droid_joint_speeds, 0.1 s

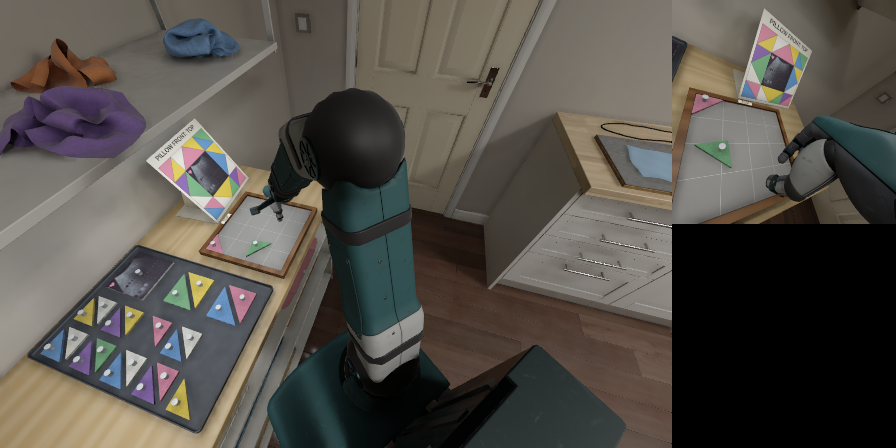R joints 6 15 124 4 1, 559 -34 174, 0 0 -100, 99 -11 0, 11, tips 15 28 124, 15 65 125, 6 43 74. Torso joints 641. Base. Camera 5 130 769, 54 -37 -76, -56 -83 0

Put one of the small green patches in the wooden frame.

[0.01, -0.01, 0.01, -0.01, -0.01, 0.88, 0.000, 0.000, 0.000, 0.000, 0.000, 0.000, 0.000, 0.000, 0.000, 0.000, 0.083, 0.001, 0.34]
